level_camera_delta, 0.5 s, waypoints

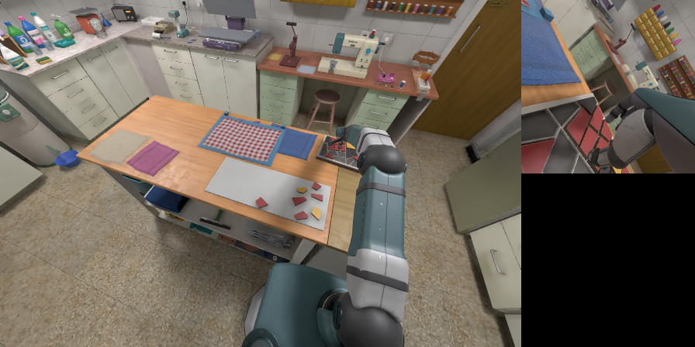R 422 702 737, 23 96 14, 5 -15 99, 33, tips 15 15 125, 15 80 125, 7 44 75. Base. Head 19 53. Camera 772, 0 80 60, 100 0 0

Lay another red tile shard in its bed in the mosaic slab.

R500500500500500500563t499450483i506549482m498582535 B500500500
